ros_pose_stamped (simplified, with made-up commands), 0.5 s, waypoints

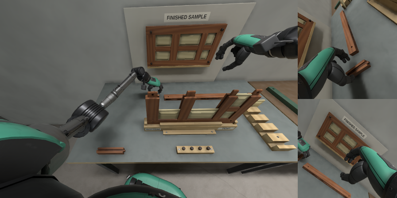R 569 -132 1133, 37 20 -90, 80 42 43, 39, tips 15 20 124, 24 74 125, 7 73 125, -10 40 66, -21 39 60. L 648 166 830, 17 8 -98, -46 89 -1, 48, tips 15 -16 124, 24 -78 125, 6 -79 125, -10 -40 66, -22 -39 60. Base. Head 18 41. Camera 122 26 1325, 65 23 -72, 31 -95 -3
right_pose: {position: {x: 0.5690, y: -0.1323, z: 1.1329}, orientation: {x: 0.506, y: 0.834, z: 0.189, w: 0.109}}
right_gripper: {position: 0.0390}
right_thumb: {thumb_x: 0.0153, thumb_y: 0.0196, thumb_z: 0.1241}
right_index: {index_x: 0.0237, index_y: 0.0737, index_z: 0.1252}
right_middle: {middle_x: 0.0065, middle_y: 0.0735, middle_z: 0.1249}
right_ring: {ring_x: -0.0099, ring_y: 0.0403, ring_z: 0.0663}
right_little: {little_x: -0.0213, little_y: 0.0395, little_z: 0.0599}
left_pose: {position: {x: 0.6478, y: 0.1656, z: 0.8304}, orientation: {x: -0.236, y: 0.967, z: 0.019, w: 0.090}}
left_gripper: {position: 0.0478}
left_thumb: {thumb_x: 0.0149, thumb_y: -0.0158, thumb_z: 0.1239}
left_index: {index_x: 0.0238, index_y: -0.0785, index_z: 0.1252}
left_middle: {middle_x: 0.0062, middle_y: -0.0788, middle_z: 0.1250}
left_ring: {ring_x: -0.0098, ring_y: -0.0403, ring_z: 0.0660}
left_little: {little_x: -0.0215, little_y: -0.0389, little_z: 0.0600}
base: {forward: 0.0000, left: 0.0000, turn_left: 0.000}
head: {pan: 0.313, tilt: 0.716}

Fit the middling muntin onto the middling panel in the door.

right_pose: {position: {x: 0.5691, y: -0.1324, z: 1.1328}, orientation: {x: 0.507, y: 0.834, z: 0.189, w: 0.109}}
right_thumb: {thumb_x: 0.0157, thumb_y: 0.0189, thumb_z: 0.1241}
right_index: {index_x: 0.0235, index_y: 0.0746, index_z: 0.1253}
right_middle: {middle_x: 0.0057, middle_y: 0.0734, middle_z: 0.1254}
right_little: {little_x: -0.0214, little_y: 0.0395, little_z: 0.0596}
left_pose: {position: {x: 0.6464, y: 0.1670, z: 0.7844}, orientation: {x: -0.235, y: 0.968, z: 0.019, w: 0.085}}
left_gripper: {position: 0.0476}
left_thumb: {thumb_x: 0.0150, thumb_y: -0.0156, thumb_z: 0.1239}
left_middle: {middle_x: 0.0062, middle_y: -0.0789, middle_z: 0.1249}
left_little: {little_x: -0.0213, little_y: -0.0389, little_z: 0.0598}
head: {pan: 0.311, tilt: 0.716}
